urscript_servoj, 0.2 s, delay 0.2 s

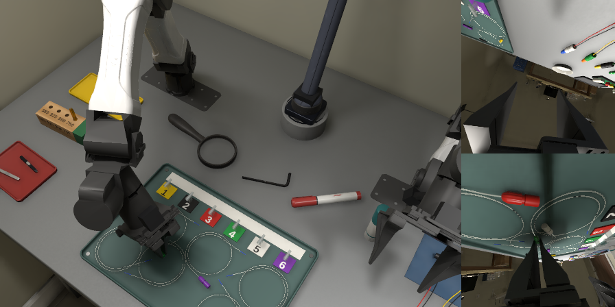R joints 26 25 102 30 60 -49, 420 -59 17, 9 60 -80, -99 15 0, 7. L joints -5 -60 150 32 85 7, 279 297 128, 85 -2 -53, -7 99 -15, 75. Camera 630 250 764, -49 -35 -80, -57 82 -1
servoj([0.4608, 0.4286, 1.7826, 0.5223, 1.0492, -0.8496]) # right
rq_move(232) # right
servoj([-0.0805, -1.0484, 2.6263, 0.5590, 1.4792, 0.1217]) # left
rq_move(0) # left

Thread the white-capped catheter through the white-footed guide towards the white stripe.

servoj([0.4408, 0.3944, 1.7914, 0.5521, 1.0524, -0.8544]) # right
rq_move(255) # right
